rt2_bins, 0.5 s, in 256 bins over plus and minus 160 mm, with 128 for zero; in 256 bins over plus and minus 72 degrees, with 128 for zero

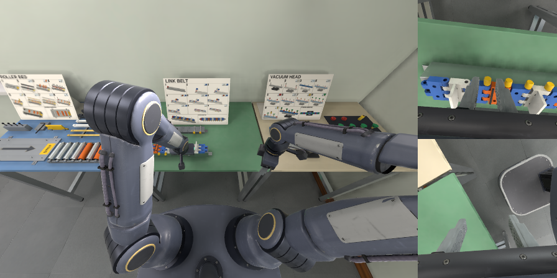R 321 -233 191, -1 0 -100, -93 37 0, 67. L 441 126 82, 33 2 -95, -2 100 1, 26. Base. Head 0 53. Camera 47 -1 740, 60 0 -80, 0 -100 0

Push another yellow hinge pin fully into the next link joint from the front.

0 128 128 128 128 128 128 101 195 115 153 128 127 127 195 128 128 128 128 128
